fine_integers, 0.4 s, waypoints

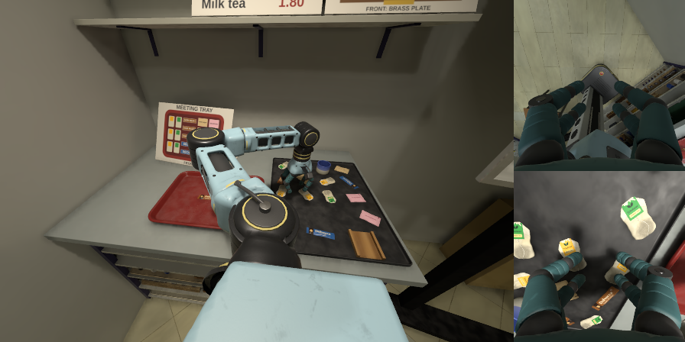R -30 -609 859, 0 0 -100, 96 29 0, 45, tips 19 -31 131, 19 30 131, -19 30 131, -19 -30 131. L 265 288 1070, 0 0 -100, 71 -70 0, 40, tips 19 28 131, 19 -28 131, -19 -28 131, -19 28 131. Base. Head -83 37. Camera 62 -87 1316, 10 -79 -60, -99 -12 0
-3012,-60860,85942,18745,25196,73,4480,1852,-3065,13088,1857,3034,13070,-1857,3005,13100,-1857,-2963,13090,26510,28817,106998,-28933,-12168,-48,3963,1857,2779,13128,1857,-2804,13090,-1857,-2802,13090,-1857,2799,13090,0,0,0,-14503,6431

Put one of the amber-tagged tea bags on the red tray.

-7787,-61904,84044,14823,27708,-110,4649,1852,-3153,13090,1857,3110,13022,-1857,3157,13081,-1857,-3103,13097,26435,28793,107034,-28928,-12165,-56,3981,1857,2801,13132,1857,-2828,13149,-1857,-2825,13150,-1857,2823,13149,2,-11,2,-14500,6432
